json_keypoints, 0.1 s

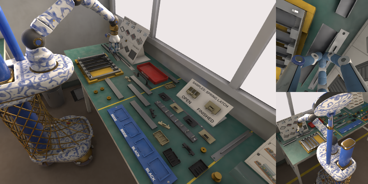R 605 138 60, 1 0 -100, 99 -10 1, 0, tips 0 -8 146, 5 4 145, -5 4 146. Base. Camera 89 -990 677, 43 62 -66, 85 -53 6
{"arm": {"points": [604.1, 137.4, 180.3, 595.4, 138.5, 60.2, 615.3, 136.5, 60.4], "thumb": [0.0, -7.6, 145.6], "index": [5.2, 4.2, 145.4], "middle": [-5.4, 4.2, 145.8]}, "base": [0.0, 0.0, 0.000]}

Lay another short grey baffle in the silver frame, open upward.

{"arm": {"points": [566.9, 95.8, 191.6, 552.2, 103.4, 71.5, 583.3, 88.5, 71.7], "thumb": [0.0, 9.5, 135.5], "index": [-15.5, -8.7, 128.6], "middle": [15.6, -9.8, 128.9]}}
